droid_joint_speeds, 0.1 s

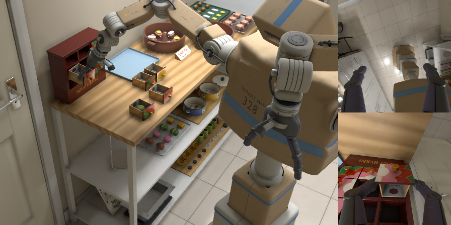R joints 5 109 -34 83 -48 -5 63, 268 -790 163, 19 -48 -86, 93 36 1, 62, tips 0 -39 146, 0 39 147. L joints 162 -2 -146 77 -69 81 -126, 365 187 458, 0 0 -100, 0 -100 0, 126, tips 0 75 146, 0 -74 147. Torso joints 587. Base. Camera 1052 531 1158, -55 -56 -62, -73 68 4

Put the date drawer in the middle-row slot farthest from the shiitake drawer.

[-0.93, -0.15, 1.17, -0.84, -0.42, 0.44, -0.31, 0.62, 0.000, 0.000, 0.000, 0.000, 0.000, 0.000, 0.00, 0.00, 0.00, 0.00, 0.00, 0.00, 0.00, 0.00, 0.000, 0.000, 0.000, 0.000, 0.000, 0.000, 0.000, 0.000, 0.000, 0.00]
